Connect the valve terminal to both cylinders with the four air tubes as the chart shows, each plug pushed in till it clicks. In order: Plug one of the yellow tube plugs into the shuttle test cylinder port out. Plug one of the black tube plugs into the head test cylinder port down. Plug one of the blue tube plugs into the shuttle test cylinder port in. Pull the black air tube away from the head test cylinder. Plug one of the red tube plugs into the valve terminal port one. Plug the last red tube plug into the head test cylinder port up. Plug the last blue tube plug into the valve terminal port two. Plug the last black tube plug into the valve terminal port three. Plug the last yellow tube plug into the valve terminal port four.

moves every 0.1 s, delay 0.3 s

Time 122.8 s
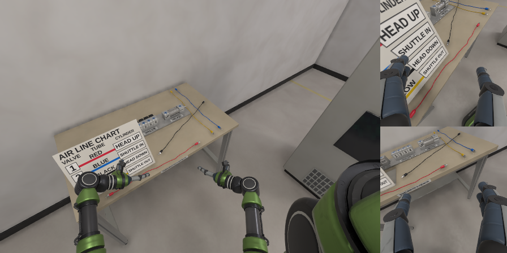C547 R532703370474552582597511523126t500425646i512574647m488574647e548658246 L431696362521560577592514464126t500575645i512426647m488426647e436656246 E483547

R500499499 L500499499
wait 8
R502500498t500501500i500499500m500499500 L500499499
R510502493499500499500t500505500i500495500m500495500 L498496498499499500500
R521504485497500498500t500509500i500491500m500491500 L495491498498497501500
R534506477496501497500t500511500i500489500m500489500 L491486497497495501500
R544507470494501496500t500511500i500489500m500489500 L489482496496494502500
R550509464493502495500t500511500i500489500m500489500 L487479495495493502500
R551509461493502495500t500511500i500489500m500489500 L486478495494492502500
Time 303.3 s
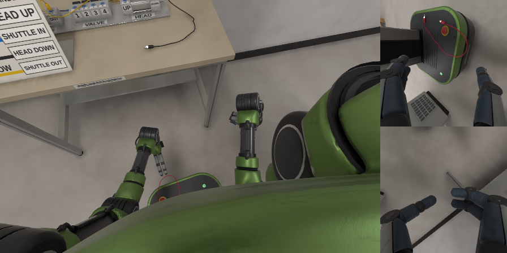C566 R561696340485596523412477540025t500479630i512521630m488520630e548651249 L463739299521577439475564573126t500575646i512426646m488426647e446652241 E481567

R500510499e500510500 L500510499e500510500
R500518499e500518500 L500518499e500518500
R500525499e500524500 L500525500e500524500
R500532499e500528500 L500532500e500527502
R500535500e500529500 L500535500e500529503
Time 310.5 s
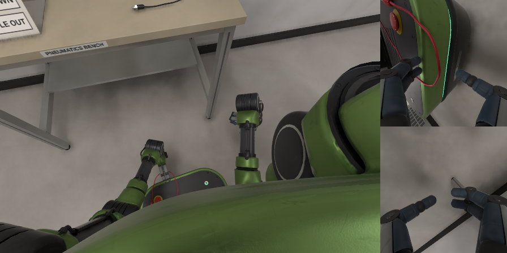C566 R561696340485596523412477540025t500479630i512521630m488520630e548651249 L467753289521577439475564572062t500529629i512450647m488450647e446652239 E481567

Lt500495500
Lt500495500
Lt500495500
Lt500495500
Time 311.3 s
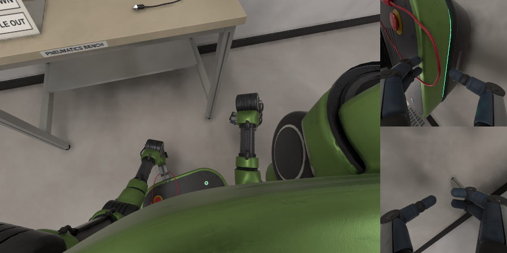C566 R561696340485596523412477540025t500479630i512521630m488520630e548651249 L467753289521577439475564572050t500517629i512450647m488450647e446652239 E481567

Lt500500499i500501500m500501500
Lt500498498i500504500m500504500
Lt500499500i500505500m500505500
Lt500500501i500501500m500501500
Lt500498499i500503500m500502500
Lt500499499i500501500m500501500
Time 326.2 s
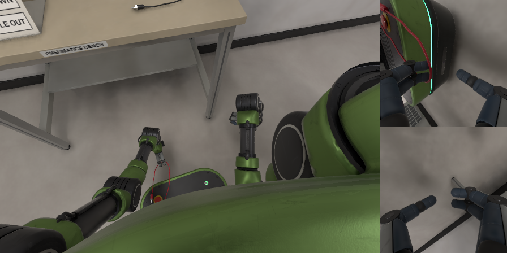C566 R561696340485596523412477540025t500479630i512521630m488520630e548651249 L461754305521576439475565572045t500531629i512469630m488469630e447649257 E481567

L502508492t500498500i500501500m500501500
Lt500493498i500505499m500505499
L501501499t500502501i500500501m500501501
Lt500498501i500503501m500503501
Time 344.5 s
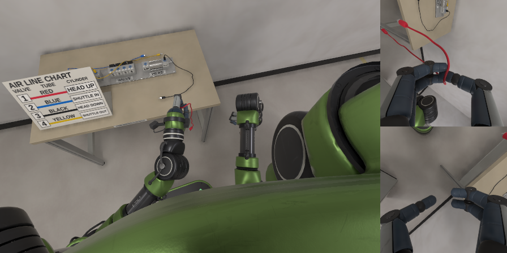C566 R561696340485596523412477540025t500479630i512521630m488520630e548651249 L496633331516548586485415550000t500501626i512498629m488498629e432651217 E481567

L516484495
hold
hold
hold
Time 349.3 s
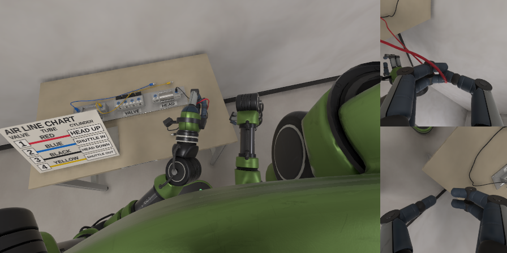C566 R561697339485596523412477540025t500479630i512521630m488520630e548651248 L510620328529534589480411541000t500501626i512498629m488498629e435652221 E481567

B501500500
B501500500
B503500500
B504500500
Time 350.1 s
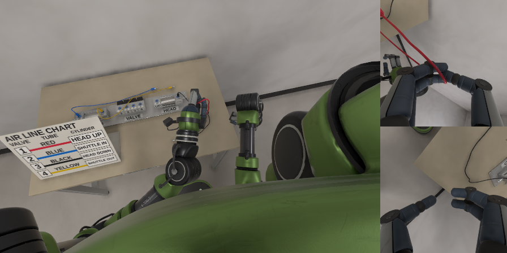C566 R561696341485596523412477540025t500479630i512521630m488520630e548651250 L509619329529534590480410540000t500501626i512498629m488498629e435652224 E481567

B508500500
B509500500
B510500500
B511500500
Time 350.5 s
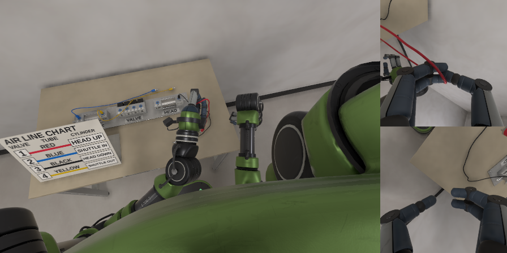C566 R561696340485596523412477540025t500479630i512521630m488520630e548651249 L509620328529534590480411540000t500501626i512498629m488498629e435652223 E481567

B511500500
B511500500
B511500500
B512499500
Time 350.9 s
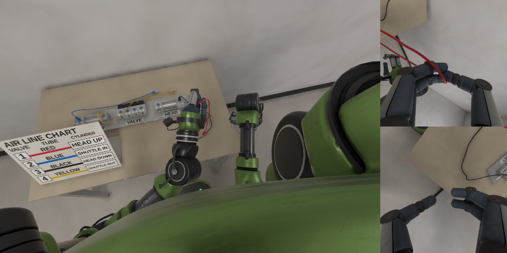C566 R561696340485596523412477540025t500479630i512521630m488520630e548651250 L509620328529534590480411540000t500501626i512498629m488498629e435652223 E481567

B512499500
B511500500
B511500500
B511500500
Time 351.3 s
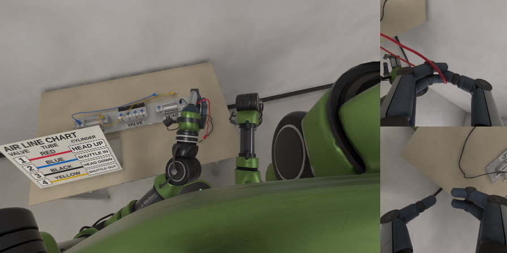C566 R561696340485596523412477540025t500479630i512521630m488520630e548651249 L509620328529534590480411540000t500501626i512498629m488498629e435652223 E481567

B510500500
B509500500
L500499498 B509500501
B508500501
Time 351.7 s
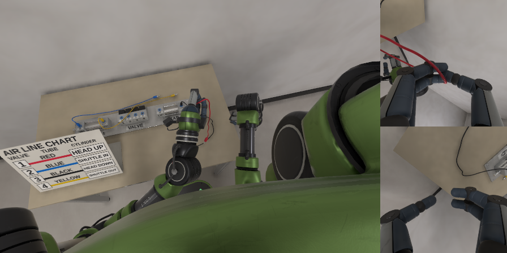C566 R561696340485596523412477540025t500479630i512521630m488520630e548651249 L509620328529534590480411540000t500501626i512498629m488498629e435652223 E481567

B507500500
B507500499
B506500500
B505500500
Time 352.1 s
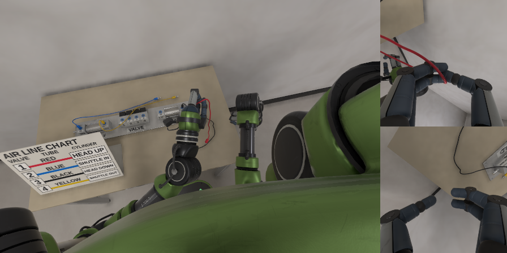C566 R561696340485596523412477540025t500479630i512521630m488520630e548651249 L509620328529534590480411540000t500501626i512498629m488498629e435652223 E481567

B503500500
B503500500
hold
hold
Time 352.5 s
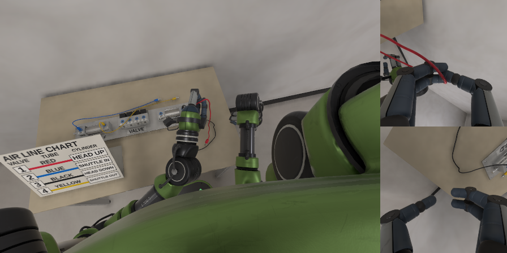C566 R561696340485596523412477540025t500479630i512521630m488520630e548651249 L510620328529534590480411540000t500501626i512498629m488498629e435652222 E481567

hold
hold
B501500500
hold
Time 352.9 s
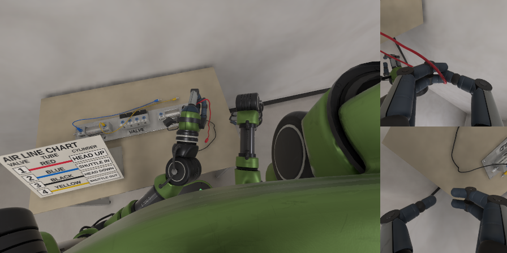C566 R561696340485596523412477540025t500479630i512521630m488520630e548651249 L510620328529534590480411540000t500501626i512498629m488498629e435652222 E481567

B502500500
B503500500
hold
B503500500
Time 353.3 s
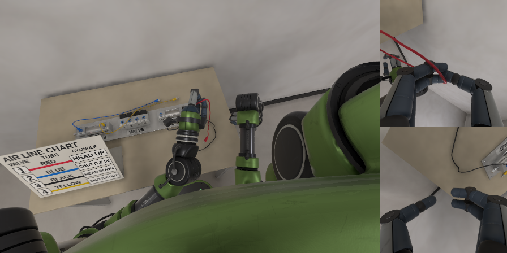C566 R561696340485596523412477540025t500479630i512521630m488520630e548651249 L510620328529534590480411540000t500501626i512498629m488498629e435652223 E481567

B503500500
B504500500
B504500500
B505500500
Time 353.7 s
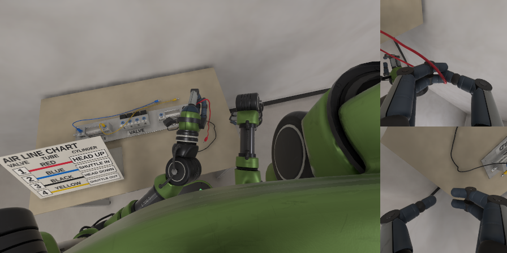C566 R561696340485596523412477540025t500479630i512521630m488520630e548651249 L510620328529534590480411540000t500501626i512498629m488498629e435652223 E481567

B505500500
B505500500
B505500500
B505500500
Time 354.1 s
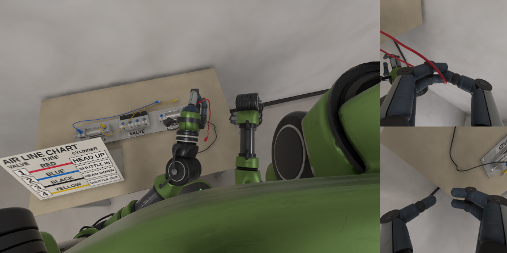C566 R561696340485596523412477540025t500479630i512521630m488520630e548651249 L509620328529534590480411540000t500501626i512498629m488498629e435652223 E481567

B505500500
B505500500
B505500500
B506500500
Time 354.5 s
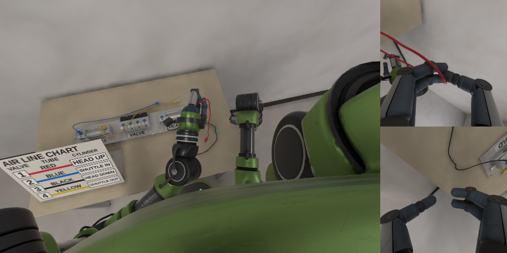C566 R561696340485596523412477540025t500479630i512521630m488520630e548651249 L510620328529534590480411540000t500501626i512498629m488498629e435652223 E481567

B506500500
B506500500
B506500500
B506500500
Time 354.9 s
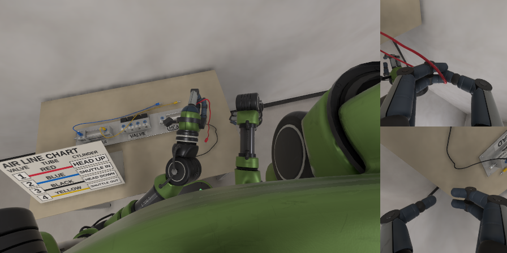C566 R561696340485596523412477540025t500479630i512521630m488520630e548651250 L509620328529534590480411540000t500501626i512498629m488498629e435652223 E481567

B506500500
B505500500
B505500500
B505500500
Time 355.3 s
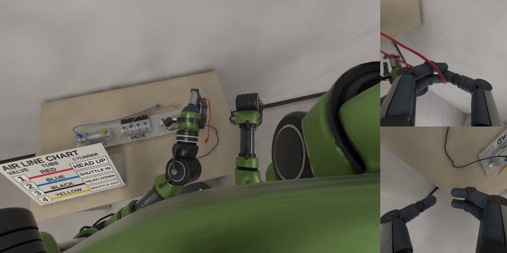C566 R561696340485596523412477540025t500479630i512521630m488520630e548651249 L510620328529534590480411540000t500501626i512498629m488498629e435652223 E481567

B506500500
B506500500
B505500500
B505500500
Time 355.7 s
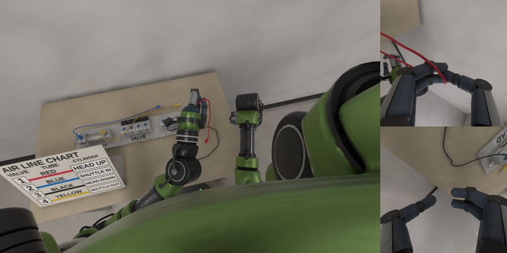C566 R561696340485596523412477540025t500479630i512521630m488520630e548651249 L510620328529534590480411540000t500501626i512498629m488498629e435652223 E481567

B504500500
B504499500
B504499500
B504500500
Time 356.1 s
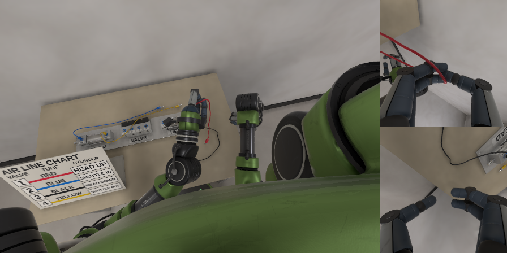C566 R561696340485596523412477540025t500479630i512521630m488520630e548651249 L510620328529534590480411540000t500501626i512498629m488498629e435652223 E481567

B504501500
B503500500
B503500500
hold
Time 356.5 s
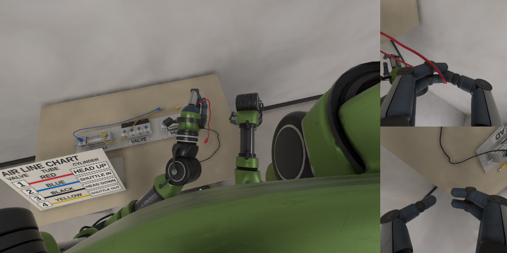C566 R561696340485596523412477540025t500479630i512521630m488520630e548651249 L509620328529534590480411540000t500501626i512498629m488498629e435652223 E481567

B502500500
hold
B502500500
hold
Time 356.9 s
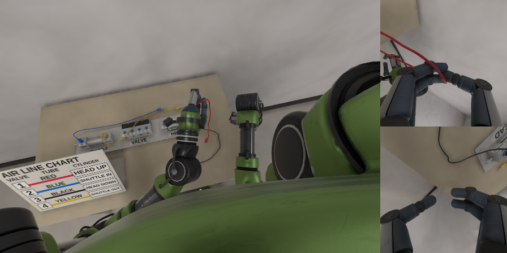C566 R561696340485596523412477540025t500479630i512521630m488520630e548651249 L510620328529534590480411540000t500501626i512498629m488498629e435652222 E481567

hold
B502500500
B507500500
B511500500
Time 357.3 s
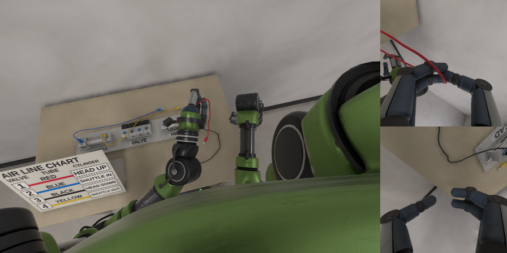C566 R561696340485596523412477540025t500479630i512521630m488520630e548651249 L509620328529534590480411540000t500501626i512498629m488498629e435652223 E481567

B509500500
hold
hold
hold
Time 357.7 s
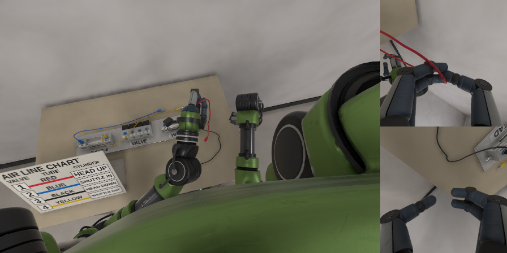C566 R561696341485596523412477540025t500479630i512521630m488520630e548651251 L509619328529534590480410540000t500501626i512498629m488498629e435652224 E481567

hold
hold
hold
hold
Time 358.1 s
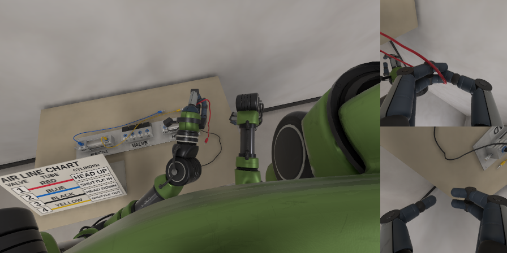C566 R561696340485596523412477540025t500479630i512521630m488520630e548651249 L510619328529534590480411540000t500501626i512498629m488498629e435652222 E481567

hold
hold
R500499498
hold
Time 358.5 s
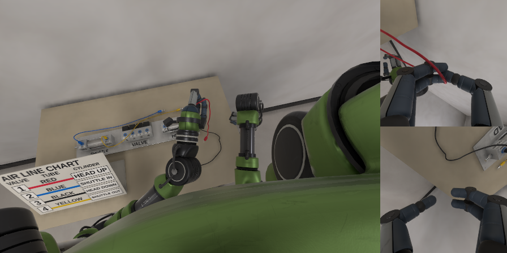C566 R561696340485596523412477540025t500479630i512521630m488520630e548651249 L510620328529534590480411540000t500501626i512498629m488498629e435652223 E481567

hold
hold
hold
hold
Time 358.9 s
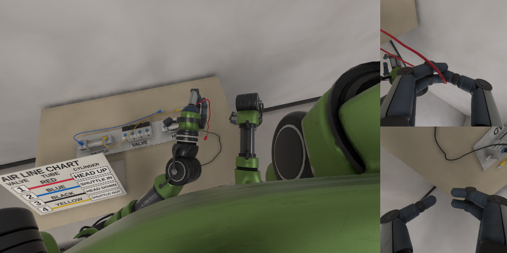C566 R561696340485596523412477540025t500479630i512521630m488520630e548651249 L510620328529534590480411540000t500501626i512498629m488498629e435652223 E481567

hold
hold
hold
hold
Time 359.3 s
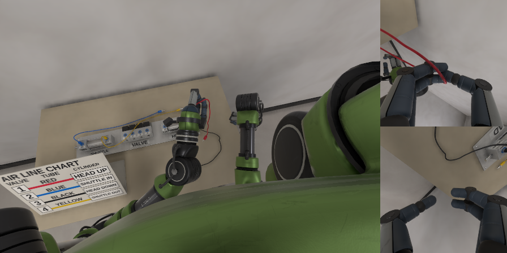C566 R561696340485596523412477540025t500479630i512521630m488520630e548651249 L510620328529534590480411540000t500501626i512498629m488498629e435652223 E481567

hold
hold
hold
L497513498496498499500
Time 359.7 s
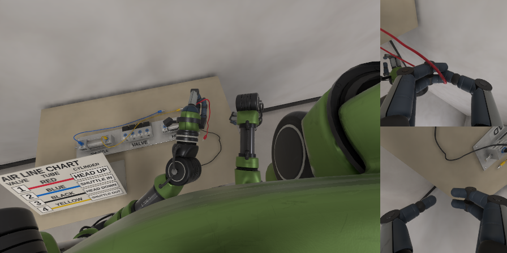C566 R561696340485596523412477540025t500479630i512521630m488520630e548651249 L510620328529534590480411540000t500501626i512498629m488498629e435652223 E481567

L495527497492496497500
L492539496488494496500
L489543495487493495500
L487544494487492495500
L485544494487491495500
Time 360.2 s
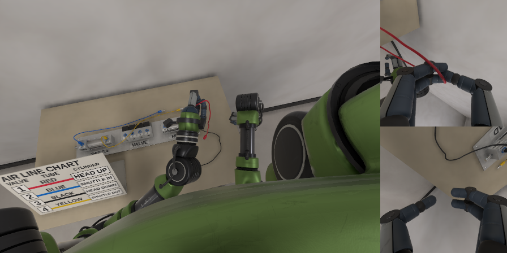C566 R561696340485596523412477540025t500479630i512521630m488520630e548651249 L509623328528537589479412543000t500501626i512498629m488498629e435652222 E481567

L484544493487489494500
L483543493487488493500
L482543492488488493500
L481542491488487493500
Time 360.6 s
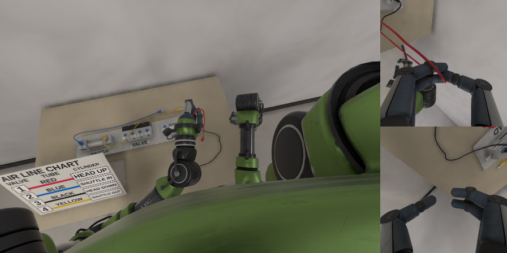C566 R561696340485596523412477540025t500479630i512521630m488520630e548651249 L505638326522548585469421553000t500501626i512498629m488498629e432651220 E481567

L480543491488487493500i500509494
L479542490488486493500
L478542489488485492500
L476541488488484492500
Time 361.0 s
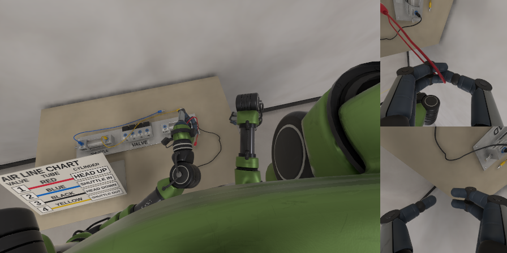C566 R561696340485596523412477540025t500479630i512521630m488520630e548651249 L499652324516558580456432558000t500501626i512498629m488498629e430651219 E481567

L474541487488482491500
L471540486489480490500
L468540484489479490500
L467540482490478490500
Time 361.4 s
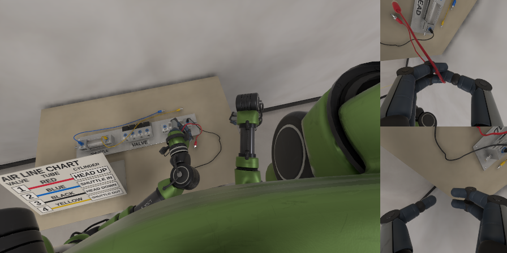C566 R561696340485596523412477540025t500479630i512521630m488520630e548651249 L492666321509567574441444558000t500501626i512498629m488498629e429651218 E481567

L466540482490478490500
L465539482490478490500
L465539482490479490500
L466539483491479490500
